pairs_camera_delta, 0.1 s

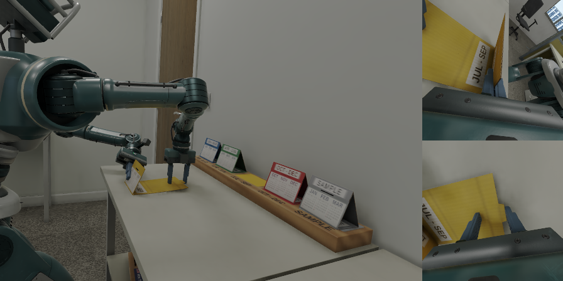R -130 153 1104, -12 98 13, 89 4 46, 51. L -300 135 1062, 15 62 -77, -79 -40 -47, 1. Base. Camera 340, 7 -99 -15

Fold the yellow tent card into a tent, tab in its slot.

R: position x=-13 y=+2 z=-5 rotation rx=+1.5 ry=+0.3 rz=-2.7 grip=-1 | L: position x=+3 y=-1 z=+2 rotation rx=+0.3 ry=-0.4 rz=-0.5 grip=-1 | base forward=+0 left=+0 turn_left=+0.0
